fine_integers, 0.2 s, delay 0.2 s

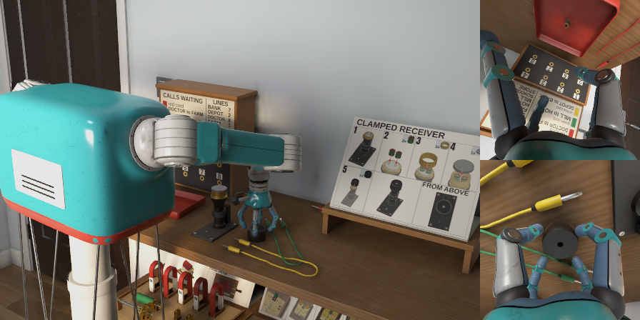R 512 -162 40, 0 1 -100, 89 46 0, 66, tips 0 -41 123, 39 0 123, 0 38 122, -39 0 123. L 473 248 202, 66 -4 -75, -70 31 -64, 60, tips 0 37 123, 95 0 110, 0 -37 123, -95 0 110. Base. Camera -809 -1094 800, 76 57 -32, 61 -79 1
51210,-16239,3989,-16251,-26823,-88,6628,0,-4121,12292,3857,0,12271,0,3846,12241,-3881,0,12256,47325,24766,20185,-14645,20437,-6047,6000,0,3658,12336,9503,0,10968,0,-3682,12295,-9486,0,10983,0,0,0

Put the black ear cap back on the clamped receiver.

51192,-16293,2346,-16262,-26829,-82,7006,0,-4095,12383,4244,0,12320,0,4125,12335,-4160,0,12351,47323,24785,20183,-14648,20443,-6031,6014,0,3688,12329,9639,0,10836,0,-3691,12289,-9659,0,10890,-23,0,0
